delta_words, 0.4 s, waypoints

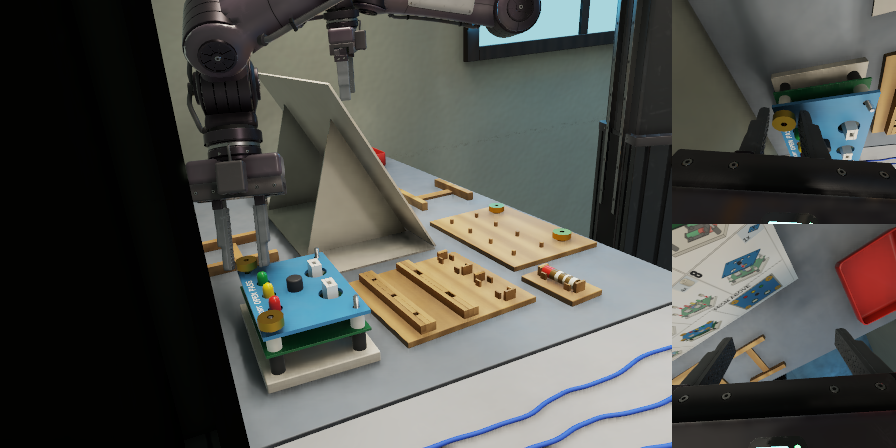R 14 111 1054, 0 100 0, 10 0 99, 110. L -131 242 546, 2 94 -34, 100 -1 4, 31. Base. Camera 322, -3 36 93, 100 9 0

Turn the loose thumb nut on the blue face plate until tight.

R right 1 up 1 near 1 tipaway 0 L up 1 near 1 cw 1 close 31 B500500500
